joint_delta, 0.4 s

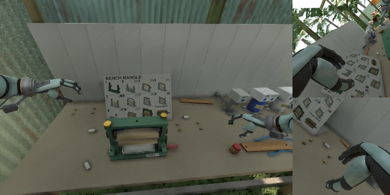R joints -2 64 24 109 102 -77 25, 431 -446 168, 12 23 -97, 98 12 15, 51, tips 13 7 105, 18 71 105, 3 71 105. L joints 46 74 -20 94 147 -64 -31, 525 254 318, 26 -50 -82, -36 74 -57, 36, tips 13 -15 104, 18 -64 105, 3 -63 105. Torso joints 274. Base. Camera 132 -7 578, 81 -7 -58, -8 -100 1

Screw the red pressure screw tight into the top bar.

R462486461493357501517499t500500500i500500500m500500500 L435471609425483540486499t500500500i499500500m500500500 T499 B500500500
